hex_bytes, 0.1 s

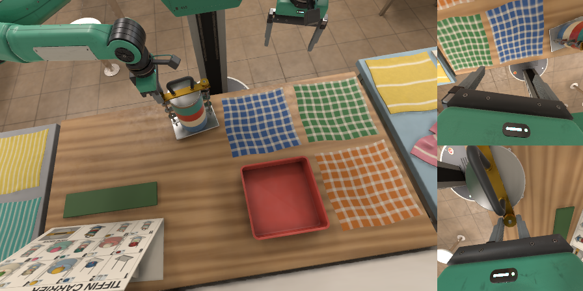R -227 533 384, 0 100 0, 14 0 -99, 28. L 170 433 470, -1 100 0, -98 -1 22, 110. Base. Camera 763, -6 93 36, 100 6 0

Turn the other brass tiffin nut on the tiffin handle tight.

8008008007FF802A5CC8C800800800800800800000800800800
